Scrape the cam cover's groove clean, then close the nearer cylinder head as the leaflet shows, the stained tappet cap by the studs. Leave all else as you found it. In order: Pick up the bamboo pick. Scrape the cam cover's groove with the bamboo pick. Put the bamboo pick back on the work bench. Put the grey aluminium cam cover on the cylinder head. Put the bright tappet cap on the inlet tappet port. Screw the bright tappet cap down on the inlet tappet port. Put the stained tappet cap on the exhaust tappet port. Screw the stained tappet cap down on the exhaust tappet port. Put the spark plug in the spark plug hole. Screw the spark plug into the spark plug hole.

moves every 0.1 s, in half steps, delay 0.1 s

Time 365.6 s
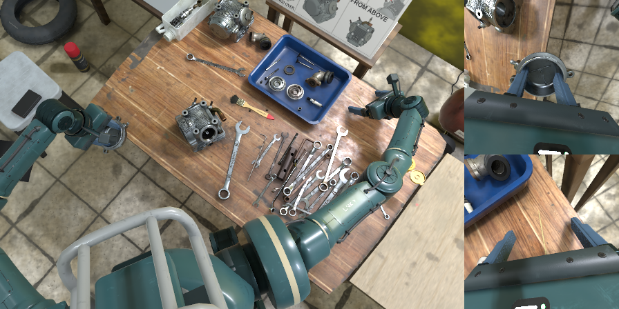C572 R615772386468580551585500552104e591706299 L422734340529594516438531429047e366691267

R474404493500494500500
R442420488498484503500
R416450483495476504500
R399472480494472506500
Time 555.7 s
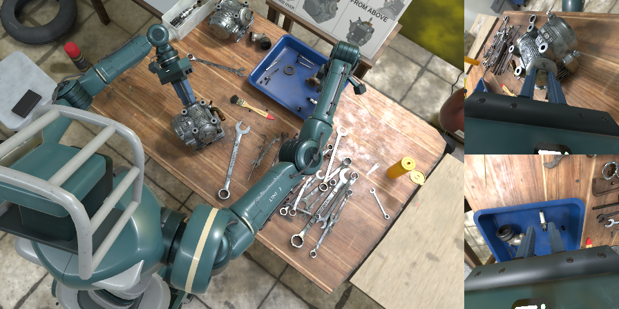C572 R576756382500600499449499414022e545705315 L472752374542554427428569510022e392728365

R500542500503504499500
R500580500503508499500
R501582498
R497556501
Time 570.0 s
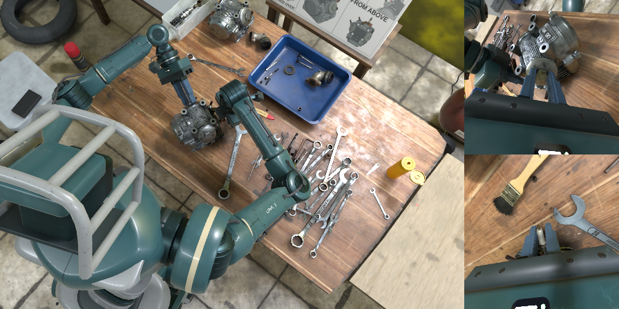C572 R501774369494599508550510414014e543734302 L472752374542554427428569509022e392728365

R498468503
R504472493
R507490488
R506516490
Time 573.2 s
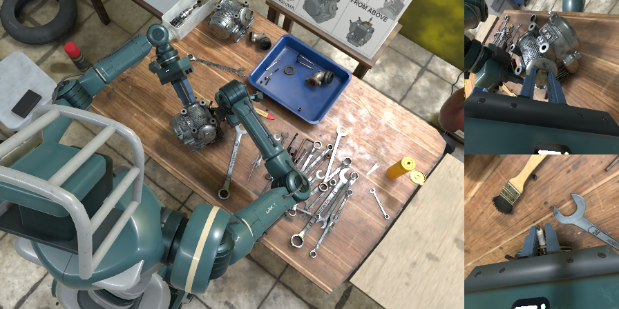C572 R501774369494599508550510414014e542734302 L472752374542554427428569509022e392728365

R498468503
R504472493
R507490488
R506516490
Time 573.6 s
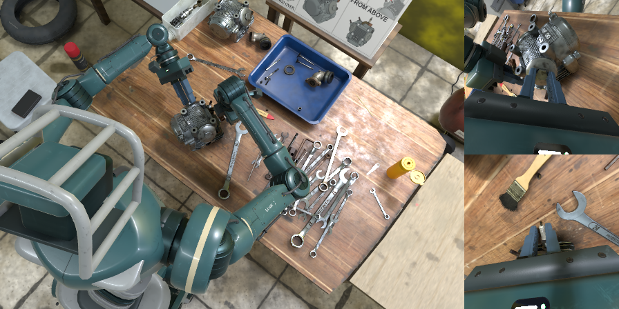C572 R500770369495599509550510414014e542733303 L472752374542554427428568509022e392728365

R501530498
R495524509
R491506516
R493482512
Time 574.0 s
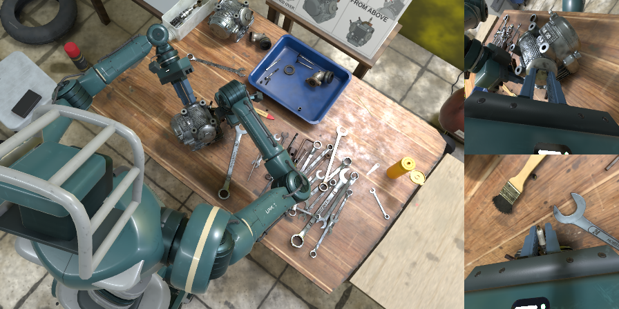C572 R500774369495599508550510414014e542734302 L472752374542554427428569509022e392728365

R498468503
R499470502
hold
R498494503
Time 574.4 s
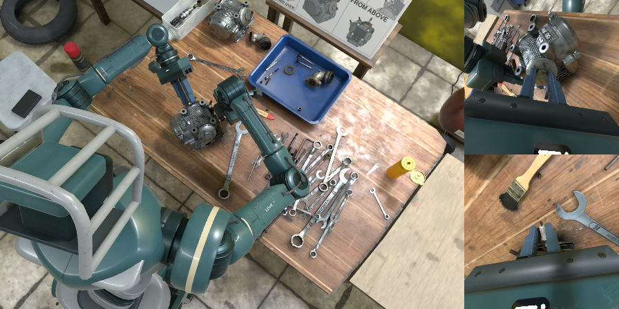C572 R500770370495600508550510414015e542733304 L472752374542554427428568509022e392728365

hold
hold
R501498494
R505502487
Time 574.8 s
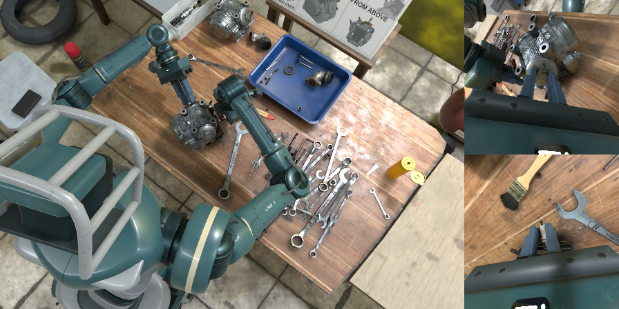C572 R500770370495600508550509414015e542733304 L472752374542554427428568509022e392728365

R504518489
R501530498
R495524509
R491504516
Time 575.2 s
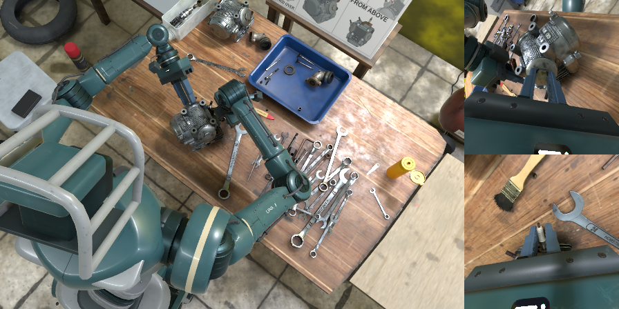C572 R500773368494599509550510414015e543734302 L472752374542554427428569509022e392728365

R494482510
R498468503
R504472493
R507490488
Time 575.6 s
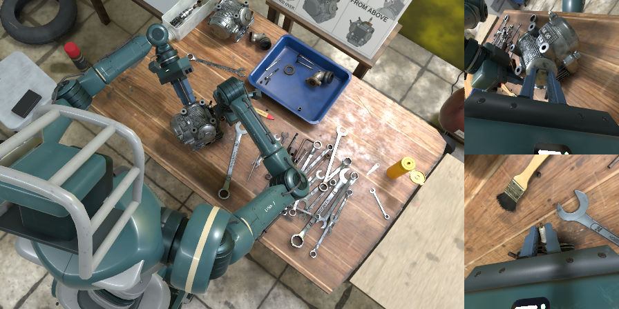C572 R500771369495600508550509414015e542733304 L472752374542554427428568509022e392728365

R506514490
R501530498
R495524509
R489506515
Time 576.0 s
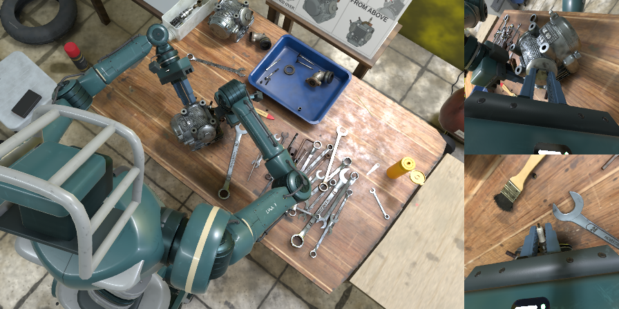C572 R500773368494599509550510414015e543734302 L472752374542554427428569509021e392728365

R491480511
R498468503
R504472493
R507490488
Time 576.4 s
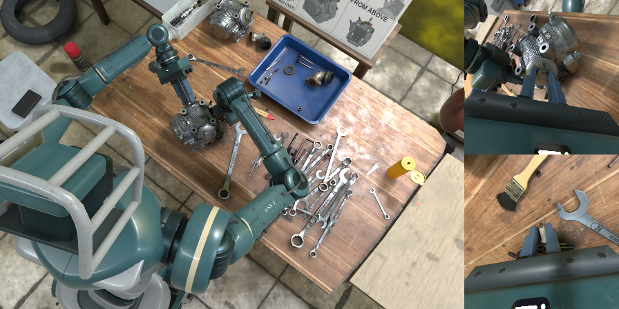C572 R499771369495600508550509414015e542733304 L472752374542554427428568509022e392728365

R506514490
R501530498
R495524509
R491506516
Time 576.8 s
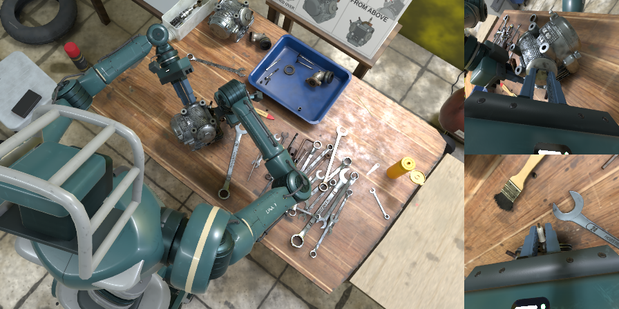C572 R500773368494599509550510414014e543734302 L472752374542554427428569509021e392728365

R493482512
R498468503
R504470493
R507488488
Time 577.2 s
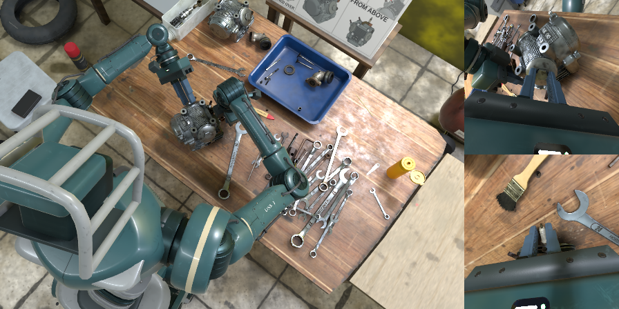C572 R499771369495600508550509414015e542733304 L472752374542554427428568509022e392728365

R506514490
R501530498
R495524509
R491506516
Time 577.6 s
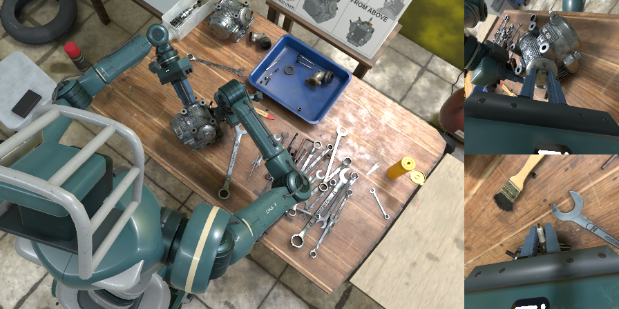C572 R500773368494599509550510414015e543734302 L472752374542554427428569509021e392728365

R493482512
R498468503
R504472493
R507490488
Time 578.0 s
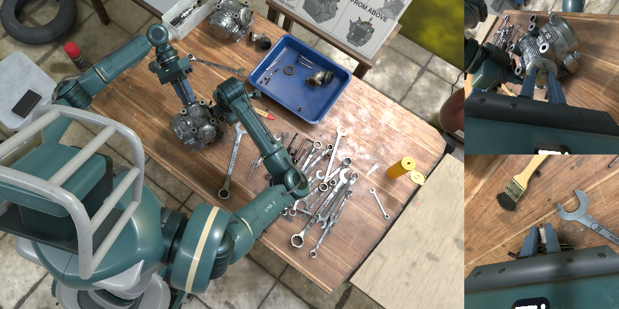C572 R500771369495600508550509414015e542733304 L472752374542554427428568509022e392728365

R506514490
R501530498
R495524509
R491506516
